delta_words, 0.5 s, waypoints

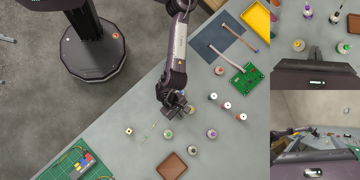R -364 585 173, 96 15 -22, -23 8 -97, 110. L 207 979 30, 44 79 -43, -70 0 -72, 4. Camera 994, 0 99 15, 100 0 0

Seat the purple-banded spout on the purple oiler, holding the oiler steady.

R right 8 down 9 near 10 tipaway 15 cw 4 tipright 1 close 40 L left 9 up 47 near 5 tipnear 2 cw 3 tipleft 7 close 4
